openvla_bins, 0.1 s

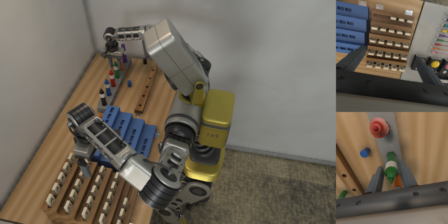R -302 -265 1638, 0 67 74, -98 -15 13, 37. L -238 152 936, 0 67 74, -26 72 -65, 110. Base. Camera 1159, 0 -67 -74

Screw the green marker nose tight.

128 128 128 128 102 99 44 128 128 128 128 128 128 255 128 128 128
